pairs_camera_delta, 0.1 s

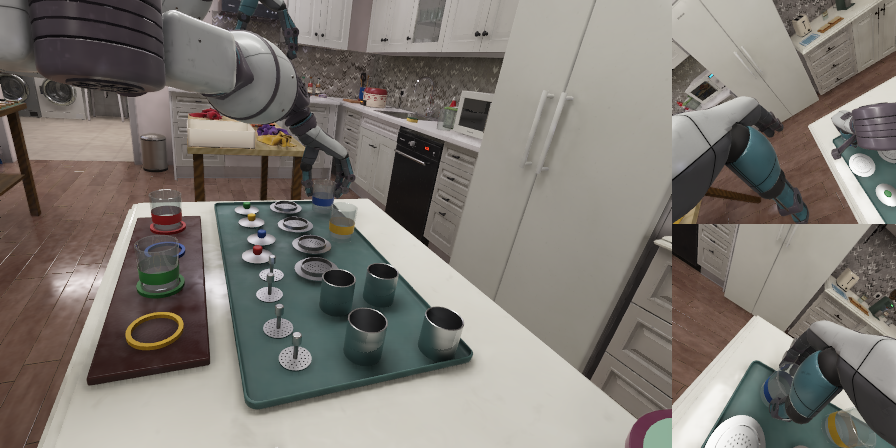R -32 -90 934, -11 91 39, 93 -4 35, 50, tips 21 22 153, 30 91 155, 6 92 154. L -178 -436 893, -11 91 39, -92 6 -39, 119, tips 22 14 152, 30 -130 154, 6 -130 154. Camera 353, 11 -91 -39

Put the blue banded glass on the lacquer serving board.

R: position x=-13 y=-18 z=-27 grip=-15 thumb thumb_x=+0 thumb_y=+11 thumb_z=-1 index index_x=+0 index_y=-7 index_z=-1 middle middle_x=+0 middle_y=-5 middle_z=-1 | L: position x=+0 y=+0 z=-1
